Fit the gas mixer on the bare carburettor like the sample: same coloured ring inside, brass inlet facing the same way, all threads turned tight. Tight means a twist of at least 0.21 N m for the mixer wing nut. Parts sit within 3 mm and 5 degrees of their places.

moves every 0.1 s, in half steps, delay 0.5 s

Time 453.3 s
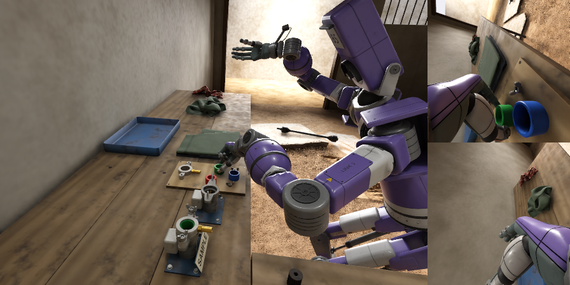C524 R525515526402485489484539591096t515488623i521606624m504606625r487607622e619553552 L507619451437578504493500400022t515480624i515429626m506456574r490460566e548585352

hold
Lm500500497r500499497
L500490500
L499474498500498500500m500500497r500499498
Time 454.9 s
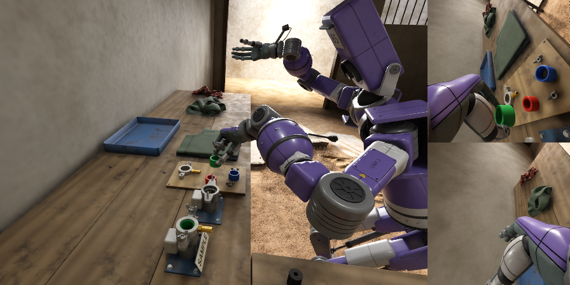C524 R525515526402485489484539591096t515488623i521606624m504606625r487607622e619553552 L501592418440578482530501405021t515479625i515429626m506455563r490458556e558569334

L501522496498498501500
L500510500
hold
hold
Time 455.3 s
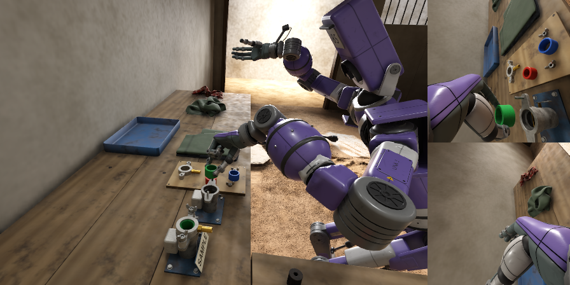C524 R525515526402485489484539591096t515488623i521606624m504606625r487607622e619553552 L498594401446578470548500412021t515479625i515429626m506455563r490458556e565567328

L500500500499500498500
L498508501485500488500
L497514503472500480500
L496518506472500482500e458504538
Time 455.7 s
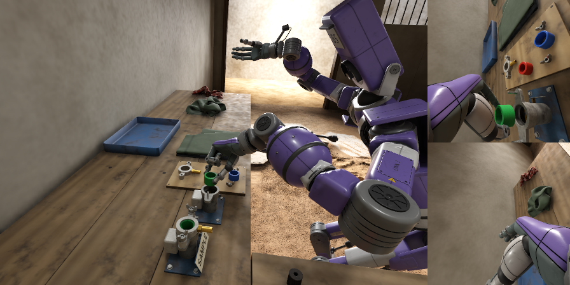C524 R525515526402485489484539591096t515488623i521606624m504606625r487607622e619553552 L498597401446578469549500413021t515479625i515429626m506455563r490458556e566568327

L498518505481500488500
L499518503490500495500
L501516502
L499512503
L498506505
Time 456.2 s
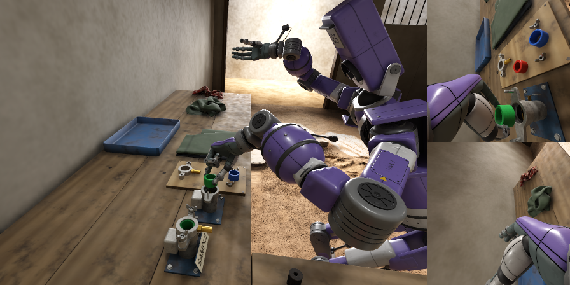C524 R525515526402485489484539591096t515488623i521606624m504606625r487607622e619553552 L498599401453578459548484414021t515479625i515429626m506455563r490458556e559569333

L496502508
L496500508503500501500
L499500503510500505500
L501502497519500510500
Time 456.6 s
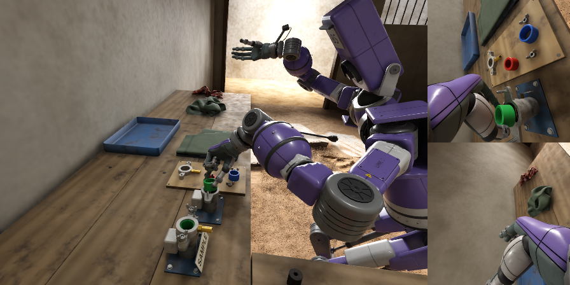C524 R525515526402485489484539591096t515488623i521606624m504606625r487607622e619553552 L498602401456577454548477415021t515479625i515429626m506455563r490458556e557570335

L504504492524500513500
L504504492524500513500
L504506492519500510500
L504506494513502508500
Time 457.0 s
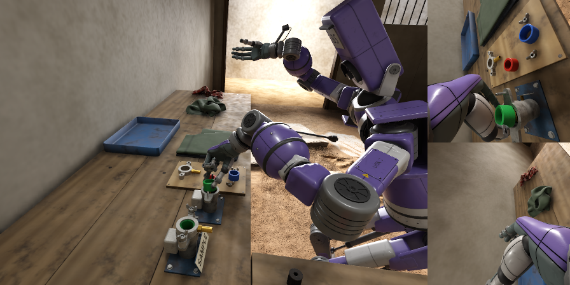C524 R525515526402485489484539591096t515488623i521606624m504606625r487607622e619553552 L497603402455577455548478415022t514480625i515431626m506455563r490458556e558570335

L503508497
L501510497503500501500
hold
hold
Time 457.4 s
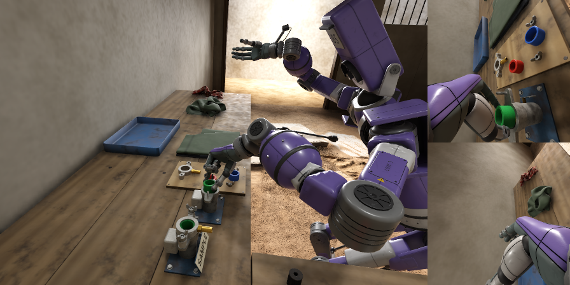C524 R525515526402485489484539591096t515488623i521606624m504606625r487607622e619553552 L497604401449579467549496413022t514480625i515431626m506455563r490458556e565570328

hold
Lt500493499i501505499
Lt500501500i500501500
L500498500i500499500
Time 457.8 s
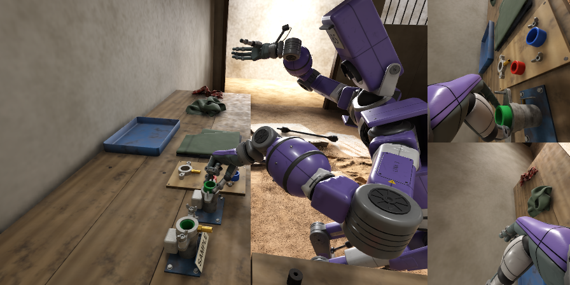C524 R525515526402485489484539591096t515488623i521606624m504606625r487607622e619553552 L498605401446579471549502413022t514480625i515431626m506455563r490458556e567569326

L500494500t500502500i500499500
L500484500t500502500i500498500
L496472508501500497500t500503500i500498500
L481460535507498485500t500507500i500491500m500501504r500501503
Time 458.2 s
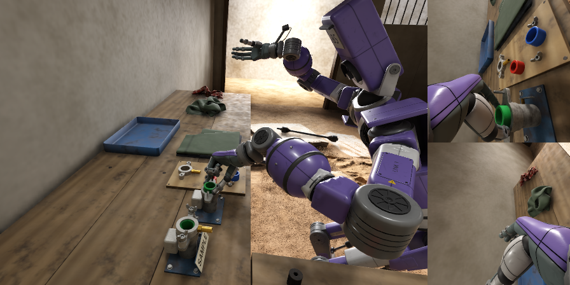C524 R525515526402485489484539591096t515488623i521606624m504606625r487607622e619553552 L498605401446579471549502413022t514480625i515430626m506455563r490458556e567569326

L463458564515496471500t500511499i500487499m500501507r500501505
L450476592518498466500t500511499i500486499m500501507r500501505
L443498608518498468500t500506500i500492500m500500506r500501506e418512604
L442518610519496470500t501502500m500500504
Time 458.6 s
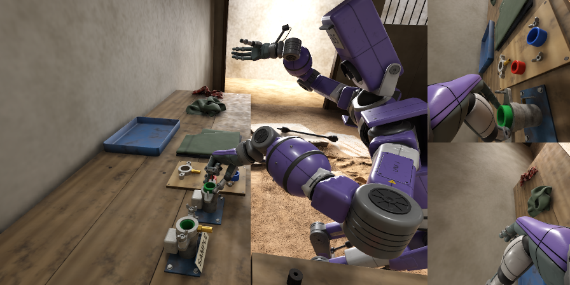C524 R525515526402485489484539591096t515488623i521606624m504606625r487607622e619553552 L498603401446579471549501413026t514483625i515428626m506455563r490458556e566569327

L442526610519496470500
L444536605517498471500r500500501
L446542600518498472500m500500501r500500501
L454548580517496475500
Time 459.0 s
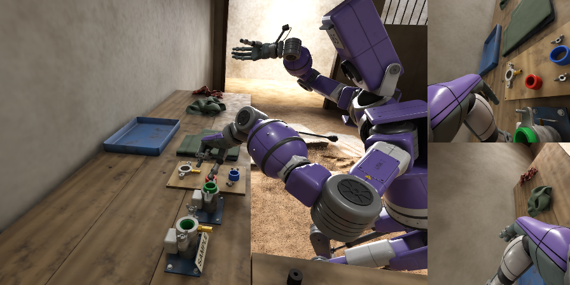C524 R525515526402485489484539591096t515488623i521606624m504606625r487607622e619553552 L490597416464591479551501414044t514494624i515413625m506457570r490459562e550572344

L465548557515496478500
L479540531510498486500
L491530512
L498516501
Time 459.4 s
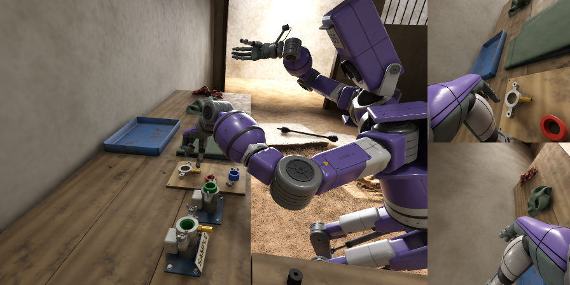C524 R525515526402485489484539591096t515488623i521606624m504606625r487607622e619553552 L479603439486599491552500415046t515495624i515412626m506456574r490460565e540575368

L499508498
hold
hold
L499510498
